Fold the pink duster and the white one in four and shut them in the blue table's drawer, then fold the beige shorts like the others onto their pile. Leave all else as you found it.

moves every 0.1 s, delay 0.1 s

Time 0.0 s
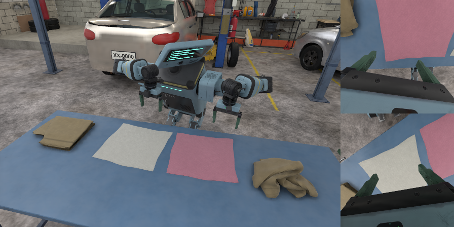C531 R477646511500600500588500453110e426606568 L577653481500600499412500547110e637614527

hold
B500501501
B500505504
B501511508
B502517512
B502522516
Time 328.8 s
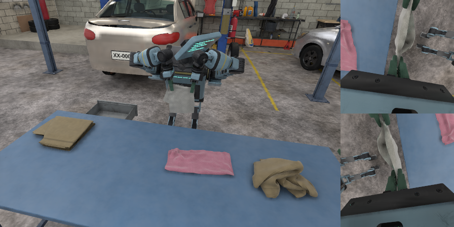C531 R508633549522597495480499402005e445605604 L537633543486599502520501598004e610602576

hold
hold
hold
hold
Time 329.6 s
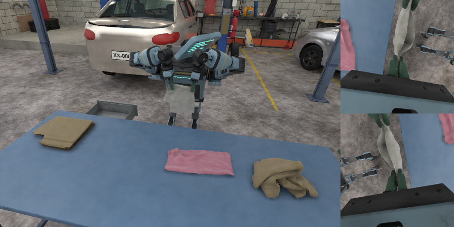C531 R508633550522597496480500402005e445605604 L537633544486599502520500598004e610602576

hold
hold
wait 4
R500500501500500500520
hold
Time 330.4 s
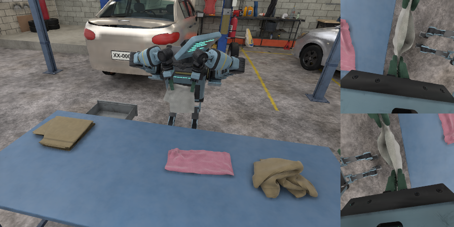C531 R508633550522597496480500402008e445605604 L537633544486599502520500598004e610602576

hold
hold
R500500500500500500525
hold
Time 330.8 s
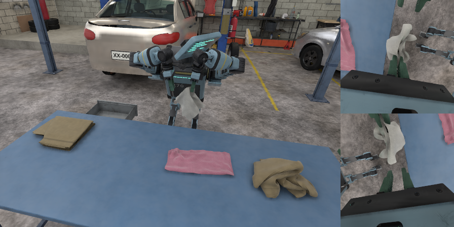C531 R508633550522597496480500402032e445605605 L537633544486599502520500598004e610602576

hold
hold
hold
R498499500500500499500
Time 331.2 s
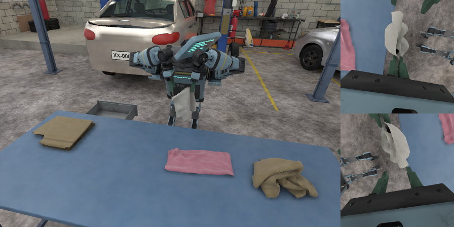C531 R508633550522597496480500402050e445605605 L537633544486599502520500598004e610602576

R495497501499500497505
R490495502498500494500
R486493504498500491509
R483492504497500488500
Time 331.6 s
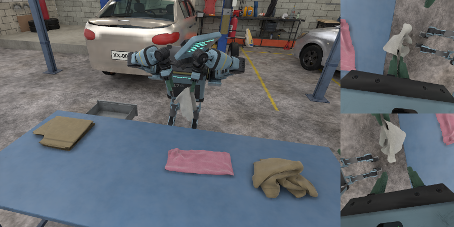C531 R504631551530595494480500402061e438606607 L537633544486599502520500598004e610602576

R483494505496500486505
R484499505496500484500
R486504504496501484506
R488509504496501484500
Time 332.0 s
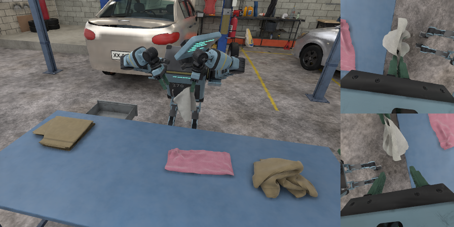C531 R498630552548587490480500402072e428612611 L537633544486599502520501598004e610602576

R491512505496500483506
R493515504496500483500
R495516503496500483505
R498516502495500484500
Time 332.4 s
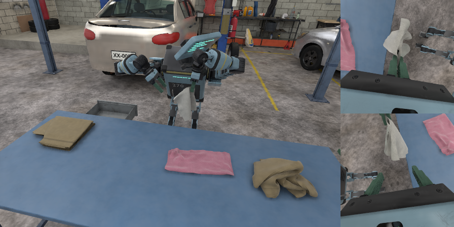C531 R494636554571569485479500402083e412628619 L537633544486599502520500598004e610602576

R501516502495500484504
R503517502496500484500e487528514
R503518502496500484500e489527514
R502516501497500487500
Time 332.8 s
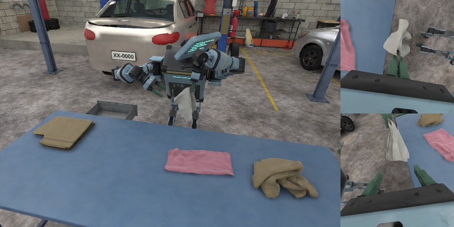C531 R495644555585549482479500402087e406640625 L537633544486599502520500598004e610602576

R502513501497500489503
R502510501498500492500
R501507501499500495500
hold
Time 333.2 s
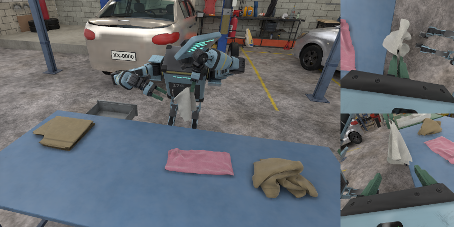C531 R496648555591538481479500402090e404647627 L537633544486599502520500598004e610602576

hold
hold
hold
hold
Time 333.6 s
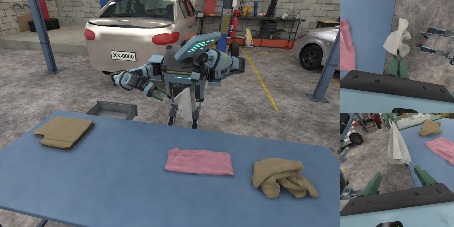C531 R496648555591538481479500402090e404648628 L537633544486599502520500598004e610602576

hold
R501498499500500501500
R502495498500499503494
R504492497501499505500
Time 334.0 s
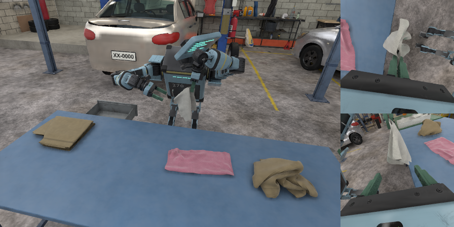C531 R496647555590539481480500402089e405646627 L537633544486599502520500598004e610602576

R506490496503500508487
R509489494503500511500
R511490493503500512492
R514493493504500513500
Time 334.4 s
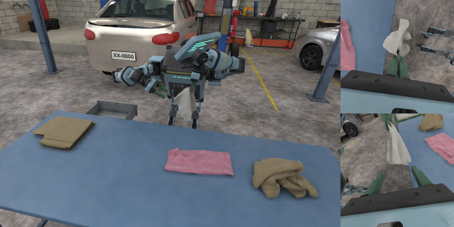C531 R499643553585551483480500402070e408640622 L537633544486599502520500598004e610602576

R515495493504500514493
R517498493503500514500
R518501494503500514495
R519505494503500511500
